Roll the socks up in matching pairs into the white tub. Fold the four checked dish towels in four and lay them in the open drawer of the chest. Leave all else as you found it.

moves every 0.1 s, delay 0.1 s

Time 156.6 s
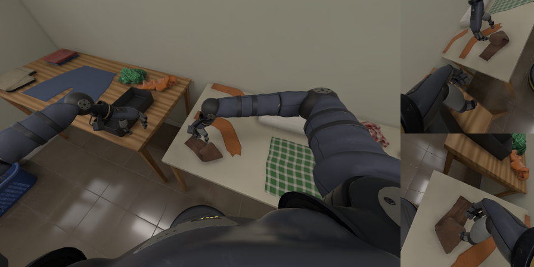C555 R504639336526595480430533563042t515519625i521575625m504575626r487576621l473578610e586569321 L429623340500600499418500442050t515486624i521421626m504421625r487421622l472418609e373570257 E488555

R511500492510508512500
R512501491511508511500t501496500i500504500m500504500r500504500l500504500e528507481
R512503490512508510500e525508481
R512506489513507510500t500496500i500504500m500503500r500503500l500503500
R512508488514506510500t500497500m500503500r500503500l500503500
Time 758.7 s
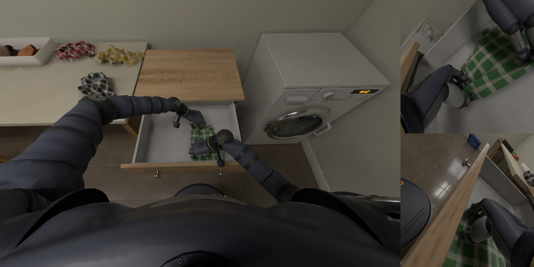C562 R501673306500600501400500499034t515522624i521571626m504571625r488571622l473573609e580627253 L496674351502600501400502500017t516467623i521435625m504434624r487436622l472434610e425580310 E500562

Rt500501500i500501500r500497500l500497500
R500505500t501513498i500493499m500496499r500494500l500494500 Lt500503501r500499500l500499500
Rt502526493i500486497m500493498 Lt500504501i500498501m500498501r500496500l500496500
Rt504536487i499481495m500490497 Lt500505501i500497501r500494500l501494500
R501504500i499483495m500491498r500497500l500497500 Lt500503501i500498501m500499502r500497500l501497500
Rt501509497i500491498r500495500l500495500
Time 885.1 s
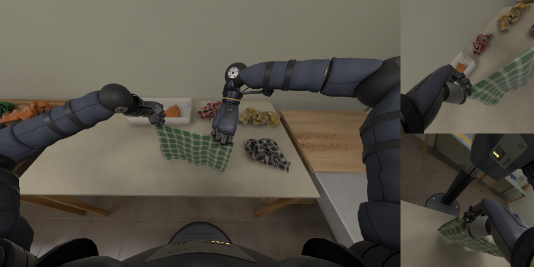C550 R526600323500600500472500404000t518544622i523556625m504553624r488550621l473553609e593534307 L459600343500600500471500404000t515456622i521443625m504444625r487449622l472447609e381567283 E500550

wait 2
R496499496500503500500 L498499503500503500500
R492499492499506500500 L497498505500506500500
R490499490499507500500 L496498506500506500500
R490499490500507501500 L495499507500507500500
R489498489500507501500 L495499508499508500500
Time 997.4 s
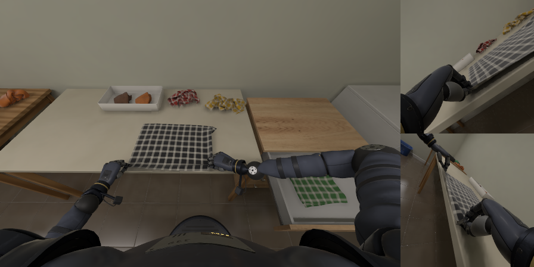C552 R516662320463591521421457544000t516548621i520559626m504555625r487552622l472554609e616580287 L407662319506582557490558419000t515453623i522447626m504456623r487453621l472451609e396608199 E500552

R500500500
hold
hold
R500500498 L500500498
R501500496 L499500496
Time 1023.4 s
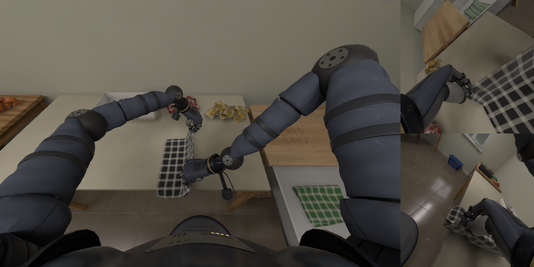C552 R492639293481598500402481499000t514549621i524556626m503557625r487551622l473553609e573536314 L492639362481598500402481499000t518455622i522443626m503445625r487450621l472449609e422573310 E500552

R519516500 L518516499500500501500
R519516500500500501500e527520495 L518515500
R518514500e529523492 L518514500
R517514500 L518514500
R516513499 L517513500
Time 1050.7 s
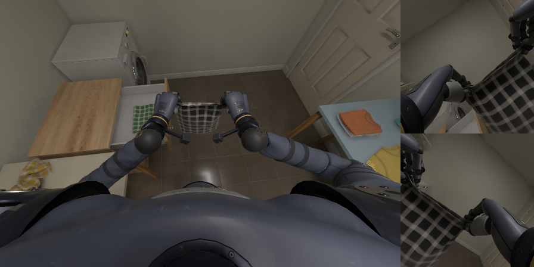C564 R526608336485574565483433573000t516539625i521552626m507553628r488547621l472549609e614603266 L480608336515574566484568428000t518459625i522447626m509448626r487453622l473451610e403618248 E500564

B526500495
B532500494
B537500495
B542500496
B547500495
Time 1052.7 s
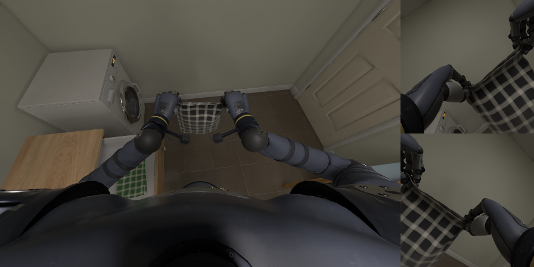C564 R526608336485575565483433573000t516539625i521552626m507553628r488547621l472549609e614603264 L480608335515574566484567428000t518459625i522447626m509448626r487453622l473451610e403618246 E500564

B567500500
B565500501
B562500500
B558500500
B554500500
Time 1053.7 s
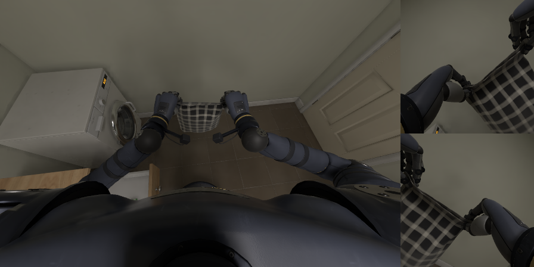C564 R526608336485575565483434573000t516539625i521552626m507553628r488547621l472549609e614603263 L480608335515574565484567428000t518459625i522447626m509448626r487453622l473451610e403618246 E500564

B525500500
B519500500
B512500500
B506500500
B502500501
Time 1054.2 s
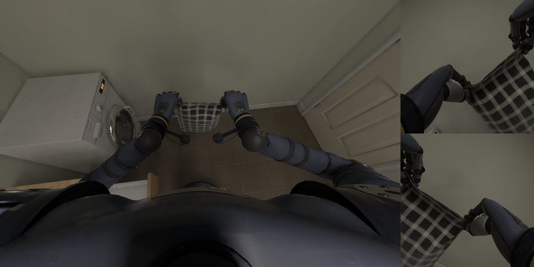C564 R526608336485575565483434573000t516539625i521552626m507553628r488547621l472549609e614603263 L480608335515574565484567428000t518459625i522447626m509448626r487453622l473451610e403618246 E500564

B500500505
B500500512
B500500519
B500500525
R499500501 B500500531
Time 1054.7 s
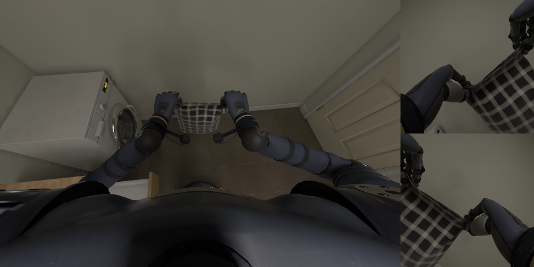C564 R525608336485575565483433573000t516539625i521552626m507553628r488547621l472549609e614603264 L480608336515574566484567428000t518459625i522447626m509448626r487453622l473451610e403618247 E500564

B500500537
B499500543
L499500499 B499500548
B500500553
R499500500 B501500557
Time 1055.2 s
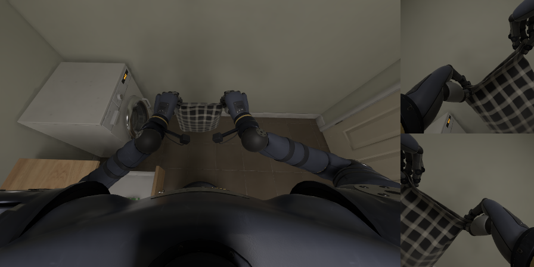C564 R525608336485575565483433573000t516539625i521552626m507553628r488547621l472549609e614603264 L480608335515574566484567428000t518459625i522447626m509448626r487453622l473451610e403618246 E500564

L499500501499499500500 B500500562
B500500566
B500500570
B500500574
B500500577
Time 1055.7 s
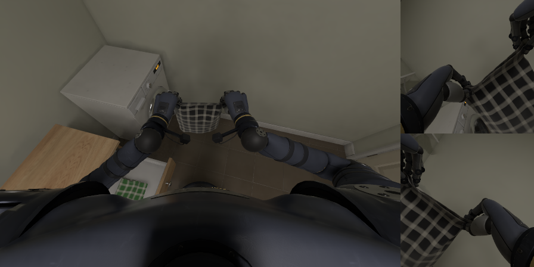C564 R525608336485575565483433573000t516539625i521552626m507553628r488547621l472549609e612603267 L479608335515574565484567427000t518459625i522447626m509448626r487453622l473451610e403618244 E500564

R499500500500499500500 B500500579
B500500581
B500500584
L499500499 B500500585
B500500585
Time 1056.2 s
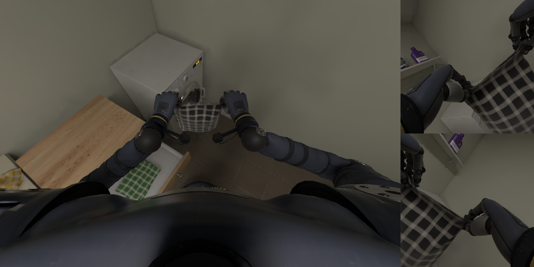C564 R525608336484575565483434573000t516539625i521552626m507553628r488547621l472549609e614603264 L479608335515574565484567427000t517459625i522447626m509448626r487453622l473451610e403618246 E500564

B500500586
B500500586
B500500585
B500500584
B500500582
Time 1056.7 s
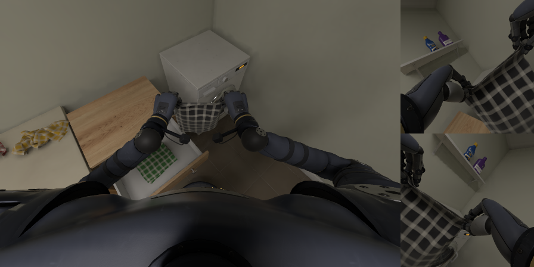C564 R525608336484575565483434573000t515539625i521552626m507553627r488547621l472549609e612603268 L479608335515574565484567427000t517459625i522447626m509447626r487453622l473451610e403618243 E500564

B500500580
B500500577
B500500575
B500500571
B500500567
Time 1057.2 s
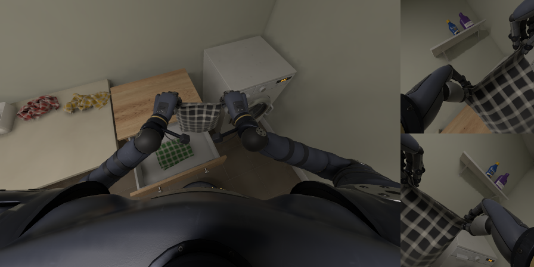C564 R525608336484575565483434573000t515539625i521552626m507553627r488547621l472549609e614603264 L479608335515574565484567427000t518459625i522447627m509447626r487453622l473451610e403618246 E500564

R501499499 B500500563
L501499500 B500500559
B500500554
R501500500 B500500548
B500500543
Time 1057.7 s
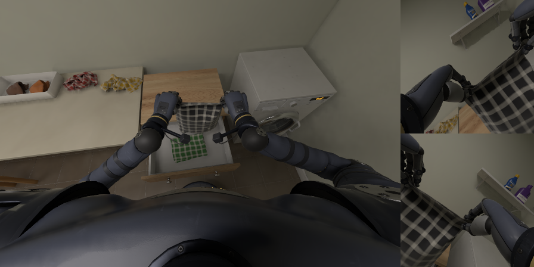C564 R525608336484575565483434573000t515539625i521552626m507553627r488547621l472549609e614603264 L479608336515574565484567427000t518459625i522447627m509447626r487453622l473451610e404618247 E500564

B500500538
B500500532
B500500526
L501500500 B500500519
R501500499 B500500513
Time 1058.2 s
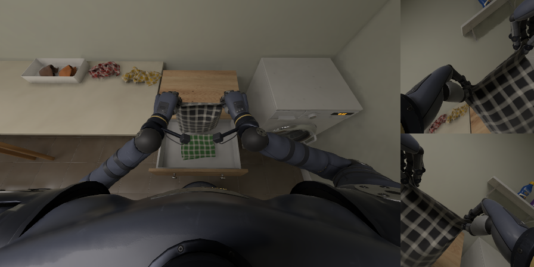C564 R525608336484575565483434573000t515539625i521552626m507553627r488547621l472549609e614603264 L479608336515574565484567427000t518459625i522447627m509447626r487453622l473451610e404618247 E500564

R502500499500501500500 B500500507
hold
hold
hold
R500500499 L500500499
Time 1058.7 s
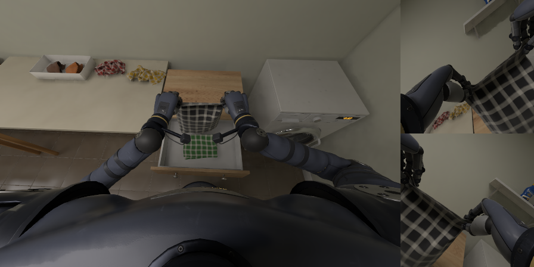C564 R526608336485575565483434573000t515539625i521552626m507553627r488547621l472549609e614603264 L480608336515574565484567427000t518459625i522447627m509447626r487453622l473451610e404618247 E500564

R499503495 L499503496
R499506491499501500500 L499506492499500500500
R499508489 L498508489
R498509488499501500500 L498509489499499500500
R498509487499501500500 L498509489499499501500
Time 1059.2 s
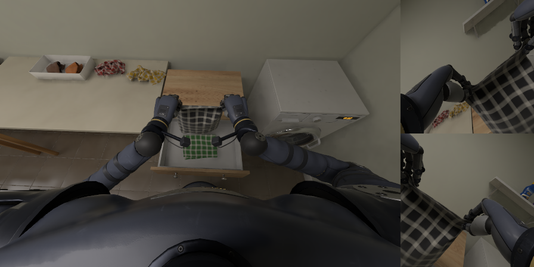C564 R525611333486575564484434574000t515539625i521552626m507553627r488547621l472549609e613604262 L479611333515575564484566427000t518459625i522447627m509447626r487453622l473451610e403618243 E500564

R498510487498501500500 L498510488498500501500
R498512486498502499500 L498512487
R498513485 L498513486498499500500
R498514484499502499500 L498514485
R499516483498502500500 L498515484498499501500
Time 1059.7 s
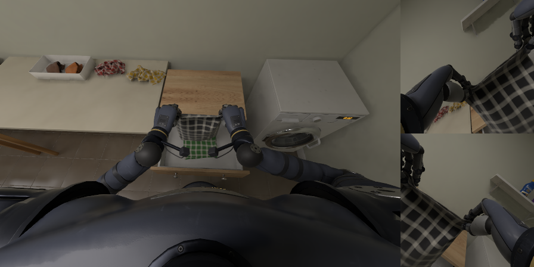C564 R524617325488577563485436576000t515539625i521552626m507553627r488547621l472549609e612608257 L478617326514577562485564425000t518459625i522447627m509447626r487453622l473451610e402618235 E500564

R498517483498502500500 L498517484e495496484
R498518483498502500500 L498518484498499501500e495495484
R498518483498502499500 L498519484e498496482
R499519483498502499500 L499519484498500501500e499496481
R499520484498502500500 L499519485497500501500e499496483
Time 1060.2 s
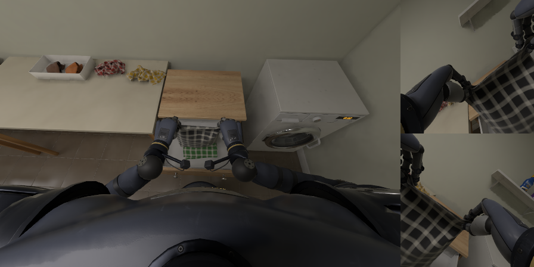C564 R523626316491579560488439578000t515539625i521552626m507553627r488547621l472549609e610611249 L477626317512579560485561423000t518459625i522447627m509447626r487453622l473451610e401616225 E500564

R499519484498502500500 L499519485497499500500e500496484
R499519486497502499500 L499519486498499500500
R499519487497501499500 L499519487498499501500
R499518488498501500500 L499517489498499501500
R500517489498501500500 L499517489497498500500
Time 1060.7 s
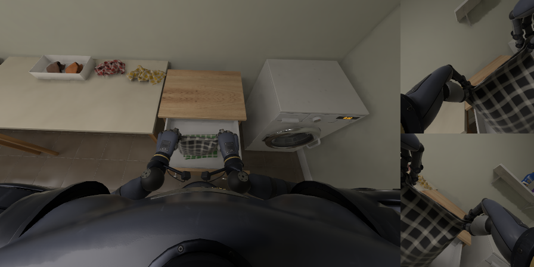C564 R523636308493582557490442581000t515539625i521552626m507553627r488547621l472549609e608613243 L477636309510582557485558420000t518459625i522447627m509447626r487453622l473451610e401614217 E500564

R500516490498501500500 L499516490
R500514491498501500500 L500515491498499501500
R500513492498501500500 L500514492498499501500
R500513493498500499500 L499513493
R500512494498500499500 L499512494499499500500
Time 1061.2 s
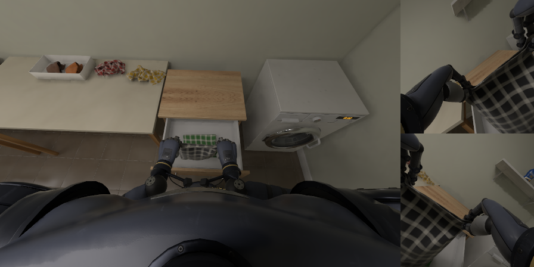C564 R523645303494584555492445583000t515539625i521552626m507553627r488547621l472549609e607614239 L477645304509584554487554417000t518459625i522447627m509447626r487453622l473451610e403613211 E500564

R500511494 L500510494498499500500e500499499
R500506496499501500500 L500506496
hold
hold
R501500500
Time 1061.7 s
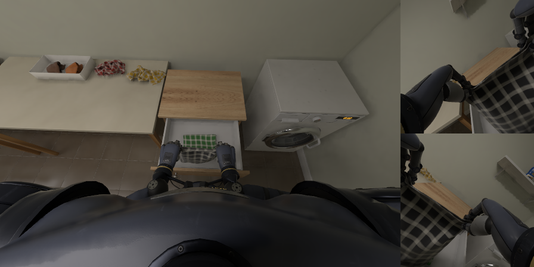C564 R522649300495585553492447584000t515539625i521552626m507553627r488547621l472549609e606615237 L477649302508585552487553416000t518459625i522447627m509447626r487453622l473451610e403613210 E500564

L500500500
hold
hold
hold
hold
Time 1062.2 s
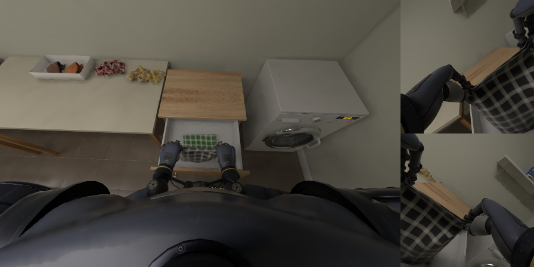C564 R523649300495585553492447584000t515539625i521552626m507553627r488547621l472549609e606615237 L477650302508585552487553416000t518459625i522447627m509447626r487453622l473451610e403613210 E500564

hold
hold
hold
hold
R500500500
hold
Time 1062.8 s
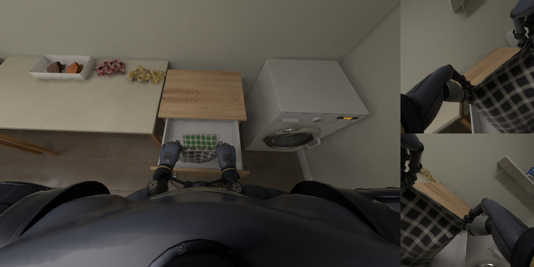C564 R523650300495585553492447584000t515539625i521552626m507553627r488547621l472549609e606615237 L477649302508585552487553416000t518459625i522447627m509447626r487453622l473451610e403613210 E500564

R500503503 L500503503
R501507506 L500507506
R501509508499500500500 L499509509499500501500
R501509509 L499509510
R501508510499500500500 L500509510499500500500
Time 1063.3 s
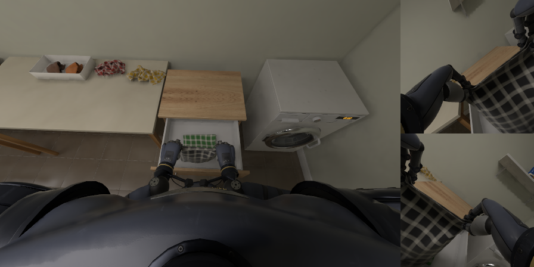C564 R523653303495585552492448585000t515539625i521552626m507553627r488547621l472549609e606615238 L477652304508585552487552416000t518459625i522446627m509447626r487453622l473451610e404614212 E500564

R501508511498500500500 L500509510499500500500
R501508511 L500508511499500500500
R501508512499500500500 L500507512498500501500
R501506514 L500506514
R501505516 L500505516
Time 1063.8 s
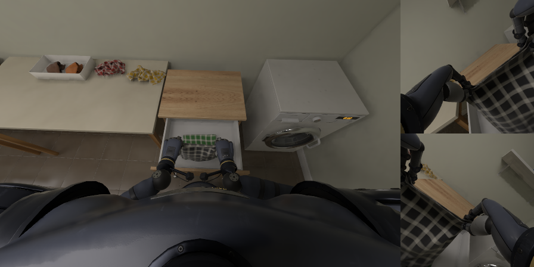C564 R523657309495586550492450586000t515539625i521552626m507553627r488547621l472549609e605616242 L477657310507587550486550415000t518459625i522446627m509447626r487453622l473451610e406617216 E500564

R501504517 L500504517
R501503519 L500504518
R502503520 L500503521
R502503522 L500503522e502505519
R501503523 L500503523e502504520
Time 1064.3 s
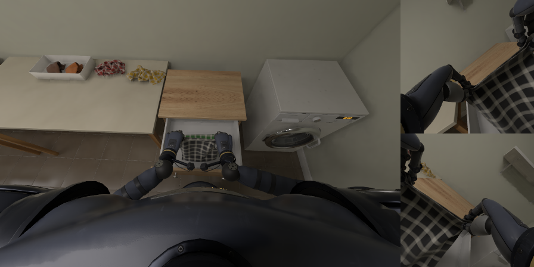C564 R523659319495586550492450586000t515539625i521552626m507553627r488547621l472549609e604616247 L477659320507587549486550414000t518459625i522446627m509447626r487453622l473451610e408620223 E500564

R501503524 L500503524e503504520
R501503524 L500503524
R501504524 L500504523
R502506522 L500506522
R502507521500499500500 L500508522
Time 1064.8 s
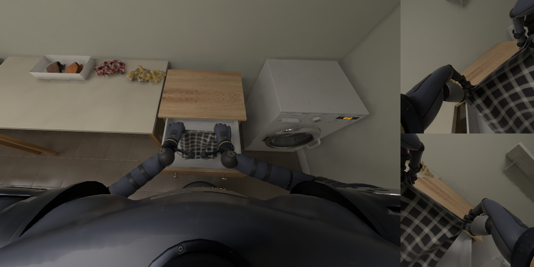C564 R524662333495586550492450586000t515539625i521552626m507553627r488547621l472549609e601617254 L478662334507587549486550414000t518459625i522446627m509447626r487453622l473451610e411623235 E500564

R501510521 L500510521
R501512520 L500512519500501500500
R501514518500499500500 L500514518
R501515517 L500515517
R501515516 L500515516e507502512
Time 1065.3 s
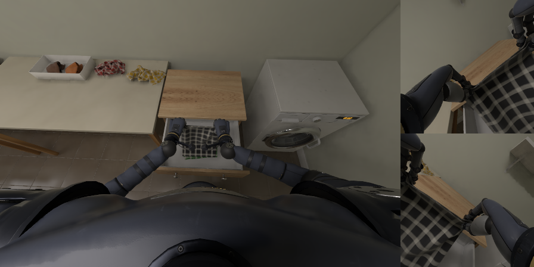C564 R524668342494587550491450586000t515539625i521552626m507553627r488547621l472549609e598617258 L478668343508587549486550415000t518459625i522446627m509447626r487453622l473451610e415624241 E500564

R502514515 L500515515500501500500
R501514513500499499500 L500515514
R501514512 L499514512
R501513511 L499513510
R501512510 L499512509
